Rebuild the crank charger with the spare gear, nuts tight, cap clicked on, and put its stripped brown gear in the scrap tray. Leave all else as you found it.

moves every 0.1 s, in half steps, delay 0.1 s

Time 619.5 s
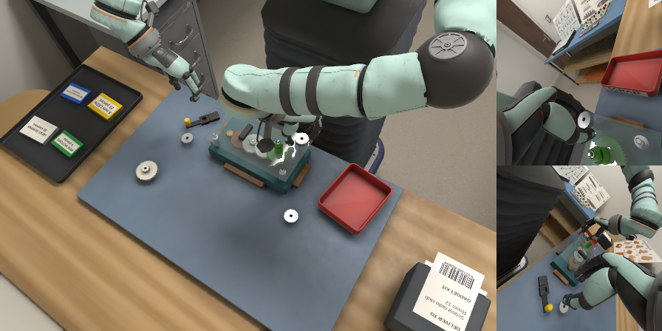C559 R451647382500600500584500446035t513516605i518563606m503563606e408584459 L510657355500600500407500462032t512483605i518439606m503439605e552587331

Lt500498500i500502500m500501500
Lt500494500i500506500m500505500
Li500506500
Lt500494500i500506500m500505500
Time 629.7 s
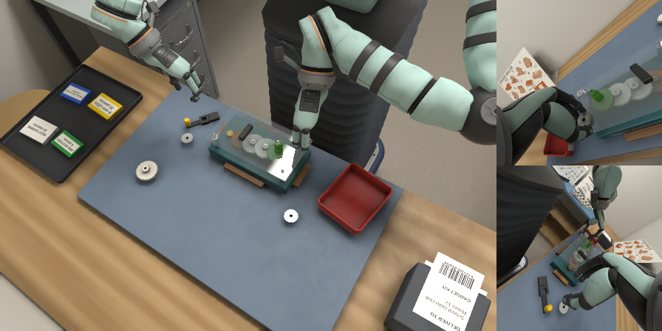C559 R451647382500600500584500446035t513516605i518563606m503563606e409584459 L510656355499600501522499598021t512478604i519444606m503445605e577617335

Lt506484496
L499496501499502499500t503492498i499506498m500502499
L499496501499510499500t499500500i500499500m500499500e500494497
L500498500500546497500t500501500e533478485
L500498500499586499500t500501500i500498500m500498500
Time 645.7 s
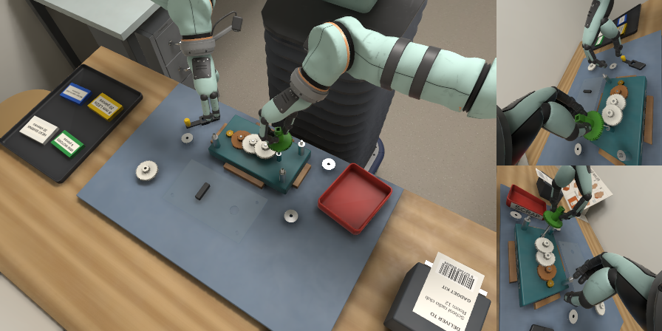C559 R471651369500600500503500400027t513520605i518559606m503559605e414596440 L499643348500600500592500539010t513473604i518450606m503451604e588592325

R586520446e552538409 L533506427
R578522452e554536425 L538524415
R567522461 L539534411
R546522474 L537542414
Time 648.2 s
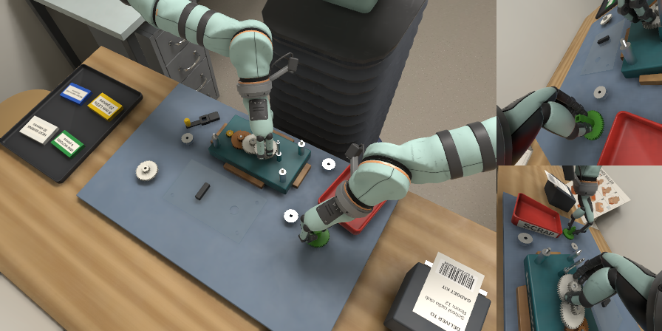C559 R492662355500600500503500400015t513526605i518554606m503552606e430609421 L515670311500600500592500539010t513474605i518451606m504451604e604598330

Rt500507499i500493499
Rt500504499i500496499m501500499
Rt501509497i499494498m501500499
Rt501515495i499492497m501498498
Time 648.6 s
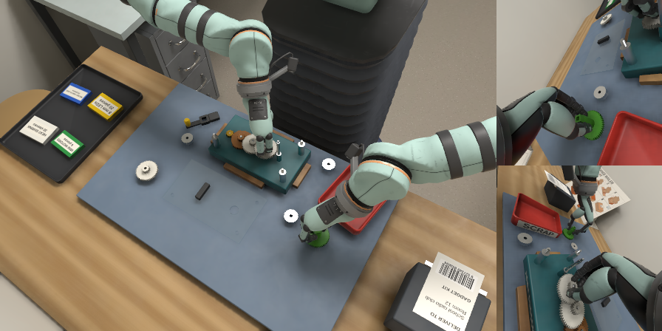C559 R491662355500600500503500400010t513527605i518550605m504550605e430609421 L515670311500600500592500539010t513474605i518451606m504451604e604598329

Rt501515495
R499498501t501512496m500498499
R499500501500502500500t501513495i500492497m500497499 Lt503491497m500502499
Rt501515495i500491497
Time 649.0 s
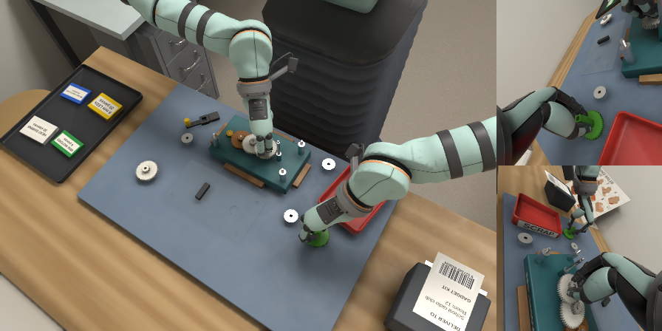C559 R491662355500600500502500400008t513529604i518550605m504549604e430609421 L515670311500600500592500539010t513474605i518451606m504451604e603598329

Rt501515494i499491496
hold
hold
hold
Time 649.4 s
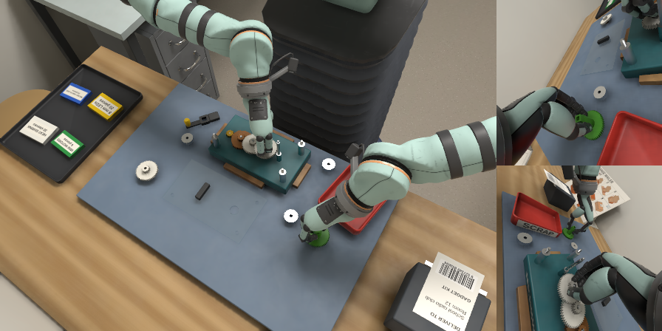C559 R491662355500600500502500400008t513529604i517550605m504549604e430609421 L515670311500600500592500539010t513474604i518451606m504451604e603598329

hold
R499486501 Lt501495499i499504499m500501500
R499472501 Lt499500500i500501500m500500501
R496466504 Lt500501500i500499500m500499500
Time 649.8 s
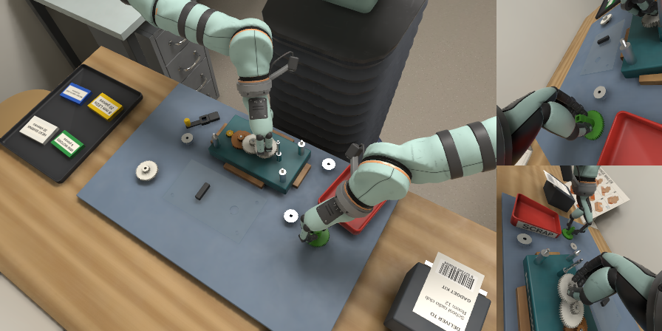C559 R491659355500600500502500400008t513529604i517550605m504549605e429608421 L515670311500600500592500539012t513475605i518450606m504451605e603598329

R489468512 Lt500502500i500498500m500498500
R471478531t501509497i500493498 Lt501502500i500498500m500497500
R455488548 L500494503t500503500i500497500m500496500
R440498561t501510497e450480568 L499482504t500505500i500492499m500493500
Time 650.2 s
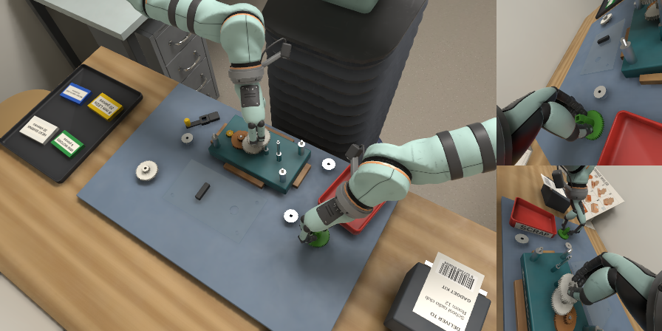C559 R484655363500600499502499400009t513529604i517551605m504549605e423604427 L515670311500600500592500539017t513477605i518447606m504448605e604598329

R430506569t501512496i500491497m500496498 L499468504t500503500
R429514570t501513496i500490497 L499460504t500502500m500495501
R429518570t501514495 L497456509i500498500
R430520569m500496498 L485452527
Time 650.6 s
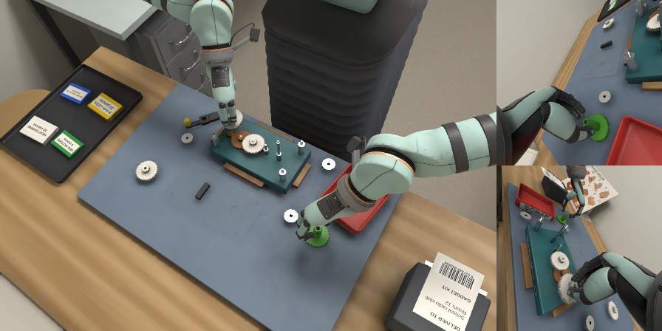C559 R468659378500600499502499400008t512529604i518550605m504549604e413600448 L514661312500600500592500539026t513480605i518441605m504442605e605594329

R432522567 L473450546
R433526566 L463452564
R436526563 L456456574e461494489
R445526556 L452462578
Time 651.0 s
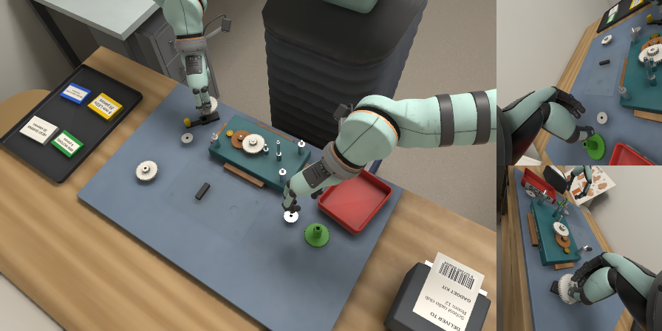C559 R454664390500600499502499400008t512529604i519550605m503549604e410594468 L506653324500600499592500539026t513480605i518441605m504442605e600592327

R456526544 L450468582
R471524528 L452476584
R486522515 L452484584
R496520507 L450496582
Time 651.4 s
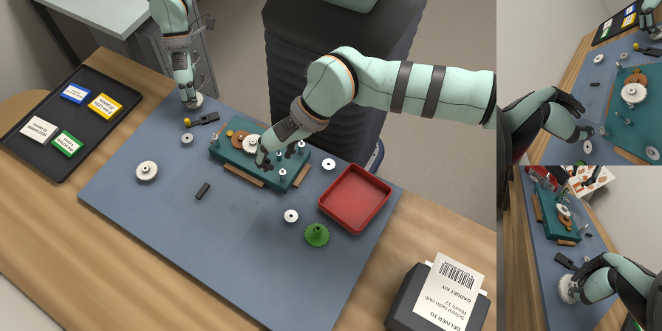C559 R447671397500600500502500400008t512530604i519550605m503549604e410593476 L494648345501600500592500539026t513480605i518441605m504442605e586595326

R502518504 L452510581
Rt503513496i499490496 L461530571
R503500500 L471546555
L483552533
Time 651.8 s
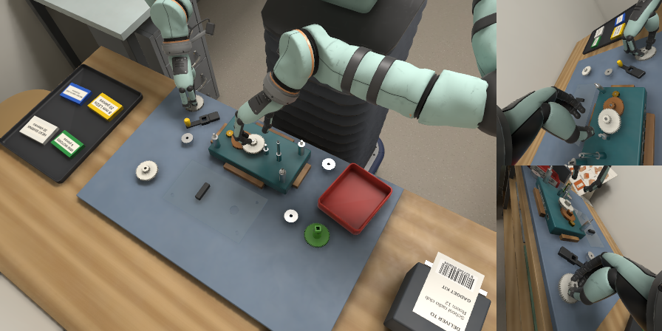C559 R447673398500600500502500400008t512529604i519549605m503549604e411595476 L486654358501600500592499539026t513480605i518441605m504442605e571604329

L493550516
L500538506
L504524501
L503510500
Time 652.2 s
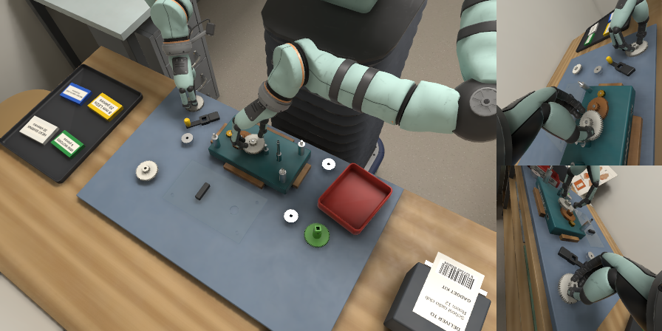C559 R447673397500600500502500400008t513529604i519549605m503549604e411595476 L484663360501600500592499539026t513480605i518441605m504442605e570610332

hold
hold
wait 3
R504498498 L504496498
hold
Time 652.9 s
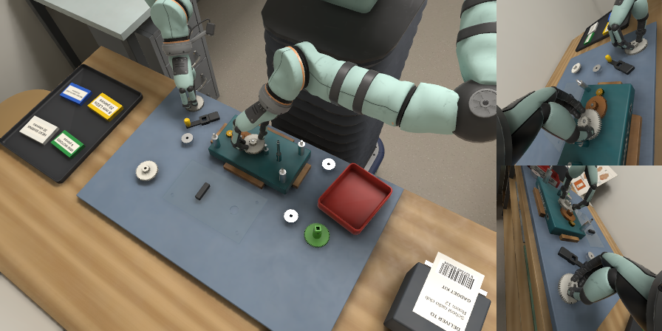C559 R447673397500600500502500400008t513529604i519549605m503549604e411595476 L485664360501600500592500539026t513480605i518441605m504442605e571610332

hold
Rt503514495
hold
Rt503512496i498492497 Lt500497500i500502500m500502500
Rt501505499i499497499m500499500 L504498501t500492500i500507500m500508500
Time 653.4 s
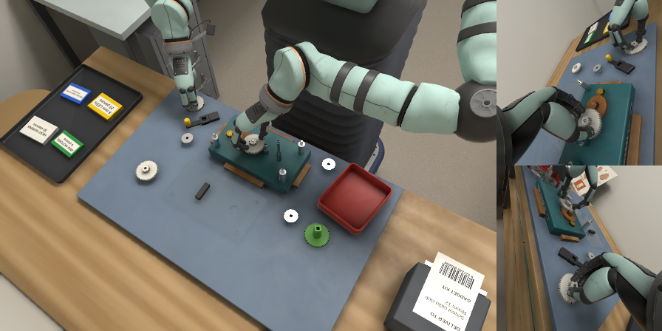C559 R447673397500600500502500400008t513529604i519549605m503549604e411595476 L485664360501600500592500539026t513480605i518441605m504442605e571610332

Rt500499500i501500500m500501500 L503498503t500495500i500508500m500506500
Ri501501500 L503500503t500494498i499504499m500502499
Rt500498500i501501500m500502500 L501502501t499497500i500503500m500503500
Rt500498500i500502500m500503500 Lt499496500i500504500m500505500
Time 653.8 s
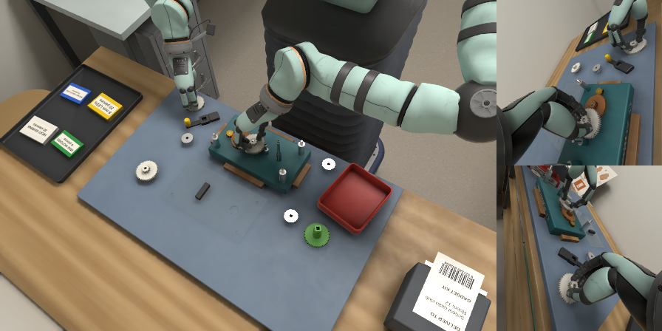C559 R447673397500600500502500400011t513527604i519551605m503550604e411595476 L485664360501600500592500539013t513473604i518448605m504447605e571611332

R503496500t500495500i500505500m500505500 Lt500503500m500504500
R503484500t500490500i499510500m500511501e497486494 Lt500499499i500501499m500500499
R501472499t500486500i499515500m500515501 Lt501492497i499504498m500500499
R494466483500504500500t500488500m500513501 Lt501485495i499507497m500503498
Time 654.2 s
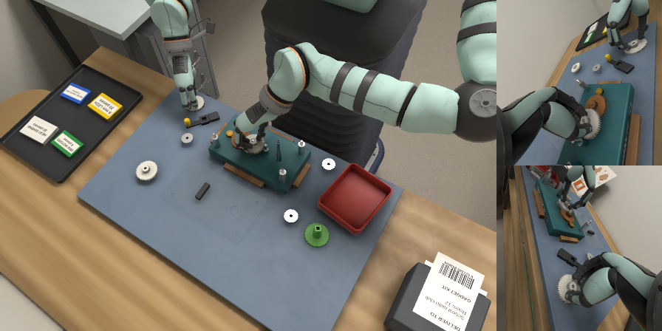C559 R447669396500600500502500400034t513516605i518563605m503563605e410592475 L485665360501600500592500539010t513472604i518450605m504450605e571611333

R485468461500508500500 Lt501484495i499508497
R472474436500508500500 Lt501486496m500504498
R463480416500508500500 Li500509497
R457486408500508500500
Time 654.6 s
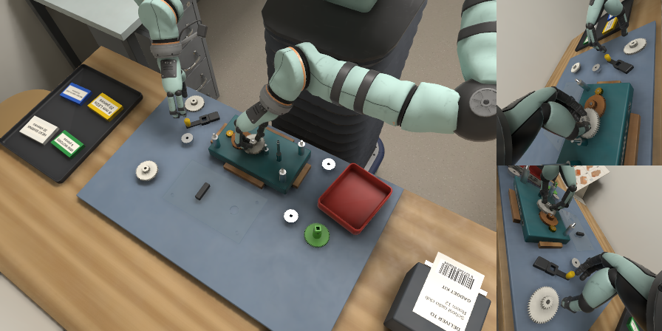C559 R440665381500600500495500400044t513511605i518568605m503568605e409590466 L485664360501600500592500539008t513471604i518450605m503450604e571611333

R459492407500508500500
R459496407499508501500e507502422
R457498408499508501500
R462502415499510501500
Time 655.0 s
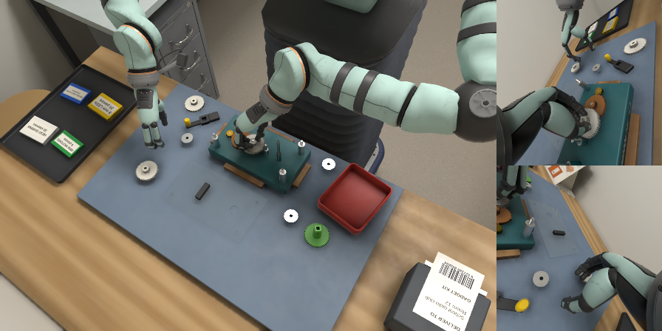C559 R430665360501600501489501401045t513511605i518568605m503568605e411591450 L485664360501600500592500539008t513471604i518450605m503451604e571611333

R469504427499510501500
R477504448499508501500
R485504467499508501500
R492502485
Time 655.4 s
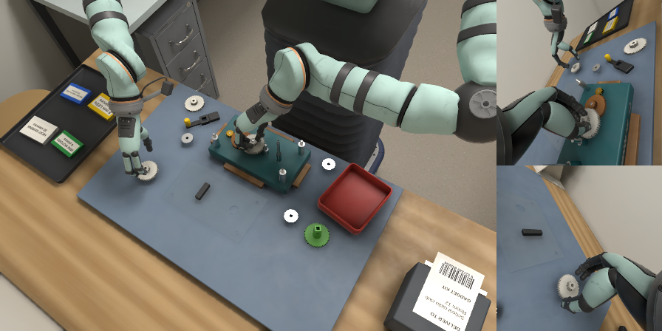C559 R425667350501600501483501401045t513511605i518568605m503568605e414593439 L485664360501600500592500539008t513471604i518450605m503451604e571611333

R498500496
hold
hold
R501504501t500503500i500498500m500498500 L503482500e498486493
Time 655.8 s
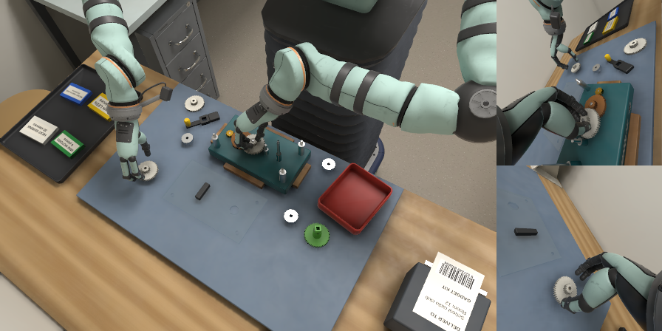C559 R425667349500600500483500401045t513511605i518568605m503568605e414593439 L485664360501600500592500539008t513471604i518450605m503451604e571611333

R500512500t500508500i500493500m500492500 L503466500e497476489
R500514500t500513500i500488500m500488500 L504456496e501472487
R501512501t500512500i500488500m500488500 L504450487e505468486
Rt500511500i500488500m500487500 L512456464e521464481
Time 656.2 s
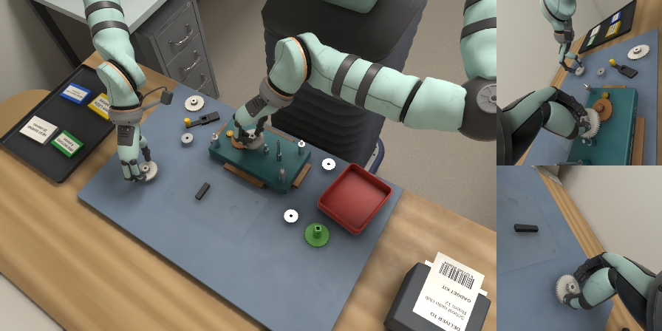C559 R425670349501600500483500401021t513523605i518556605m503556606e415595438 L485655357500600500592500539008t513471604i518450605m503450604e571605330

Rt500510500i500494500m500494500 L521468437e540462480
Rt500503500i500494500m500494500 L524488416e550470484
Rt500502500i499496500 L526506401e553478490
R501500501t500505498i499496499m500497499 L529520399e549488494
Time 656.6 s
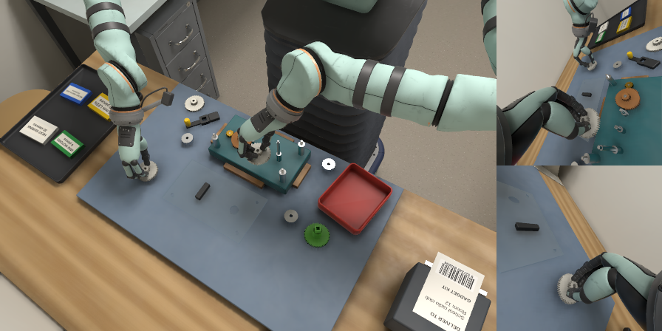C559 R425670349500600500483500401011t513526605i518550606m503549606e415596438 L490654338500600500592500539008t513471604i518450605m503450604e581598326

R501500501t501512496i499493497m500497498 L528528400e540492499
Rt502517494i499491496m500496498 L526536404
L527538407
Rt502516494i500490496m501495498 L524540416
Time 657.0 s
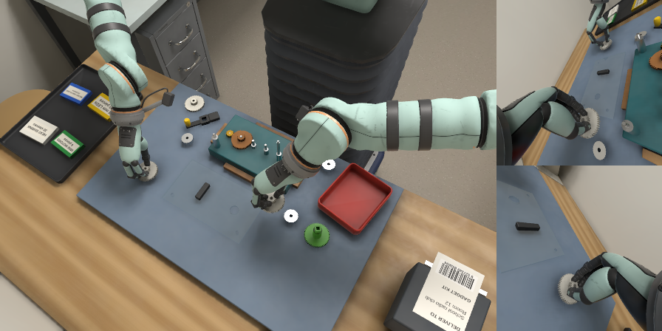C559 R425671349500600500483500401008t513529604i517550605m503548605e415596438 L496662316501600500592499539008t513471604i518450605m503450604e588597326

L519540430
Ri500489496 L514536453
L509530476
L504524490
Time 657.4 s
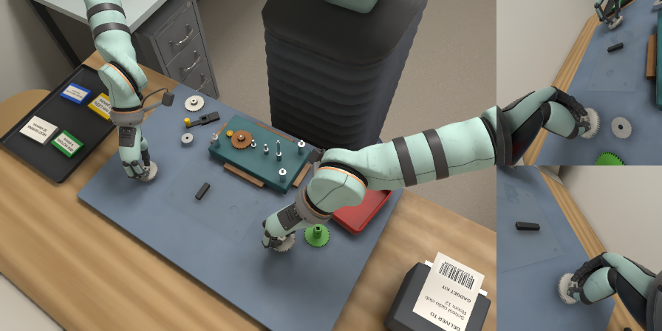C559 R425671349500600500483500401007t513529604i519549605m504548605e415596438 L498670307500600500592499539008t513471604i518450605m503450604e588600327

L501520499
L500510503
hold
L501498501
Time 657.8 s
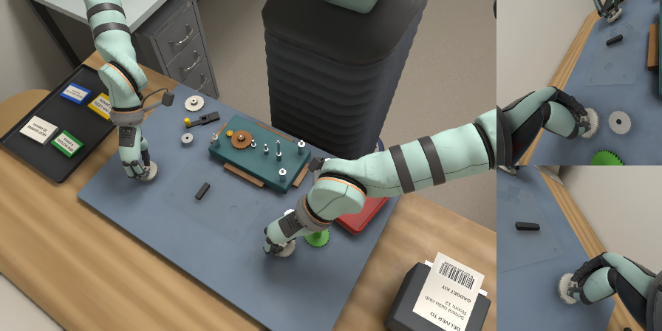C559 R425671349500600500483500401007t513529604i519549605m504548605e415596438 L498673307500600500592500539008t512471604i518450605m503450604e587602328

hold
hold
Lt502490496i499507497
Lt501496499i499503499m500501500
Lt500501500i500499500m500499500
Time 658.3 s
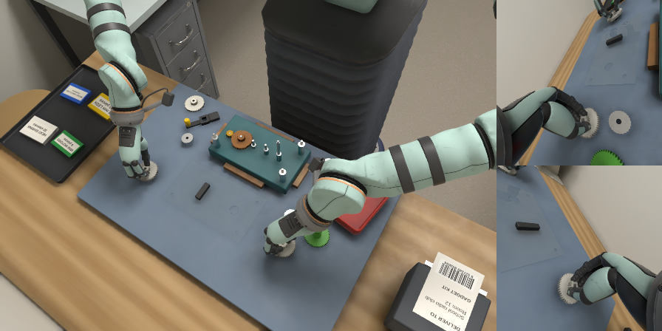C559 R425671349500600500483500401007t513529604i519549605m504548605e415596438 L498673306500600500592500539009t513471604i518450605m503450605e587602328

Lt500501500i500499500
Lt500502500i501498500m500498500
L501494501t500502500i500498500m500497500
L501484501t500505500i500495500m500495500
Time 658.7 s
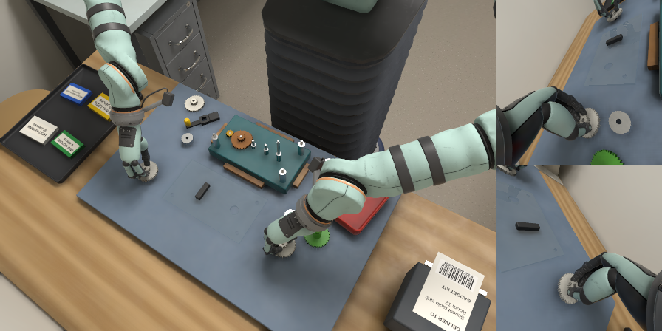C559 R425671349500600500483500401007t513529604i519549605m504548605e415596438 L498673306500600500592500539013t513473604i519448605m503448605e587601328

L500474506t500506500i500494500m500494500
L495470520i499495500
L490470537
L479468560
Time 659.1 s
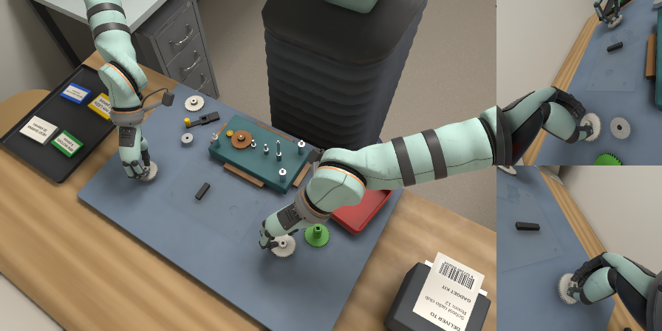C559 R425671349500600500483500401007t513529604i519549605m504548605e415596438 L497667312500600500592500539025t512479604i518442605m503442605e588599327

L472466580
L469466592
L469470594
L468476596
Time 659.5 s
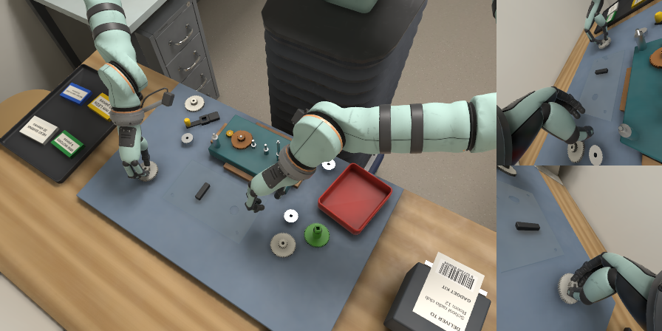C559 R425671349500600500483500401007t513529604i519549605m504548605e415596438 L490661330500600499592500539025t512479604i518442605m503442605e584601327

L466478595e452510504
L466482595e446512507
L469490594e442520515
L471498590e443526520
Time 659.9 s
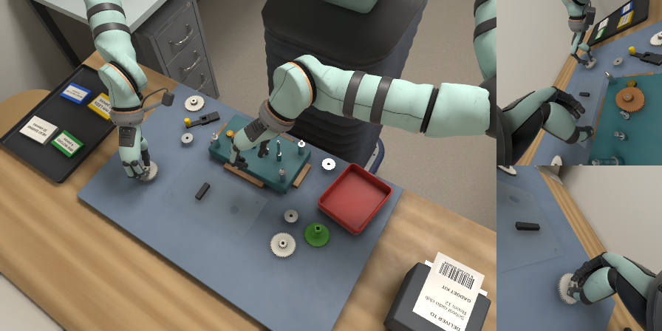C559 R425671349500600500483500401007t513529604i519549605m504548605e415596438 L483658350500600500592500539025t512479604i518442605m503442605e572605330

L473508582e447528522
L481522559
L490530534
L498528514
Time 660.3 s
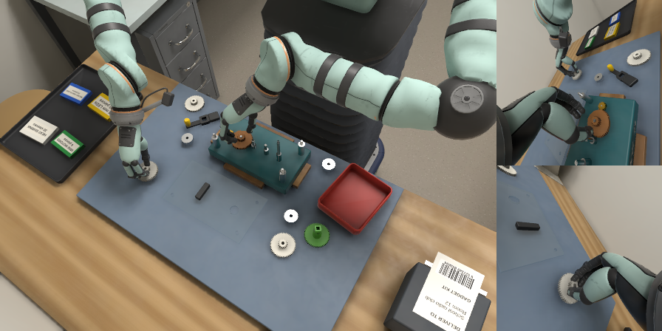C559 R425671349500600500483500401007t513529604i519549605m504548605e415596438 L478663364501600500592499539025t512479604i518442605m503442605e563611334

L503524503
L504512501
hold
hold
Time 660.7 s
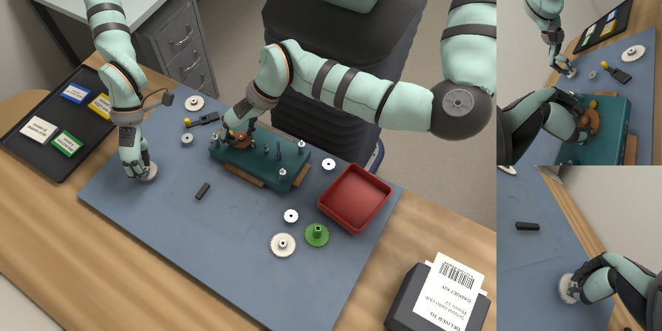C559 R425671349500600500483500401007t513529604i519549605m504548605e415596438 L478666364501600500592500539025t512479604i518442605m503442605e564613335

hold
L500496500t500497500i500503500m500503500
L499498501t500491500i500509500m500509500
Lt500499500i500501500m500499500
L501500501t501493499i500504499m500501500
Lt500499500i500503500m500503500
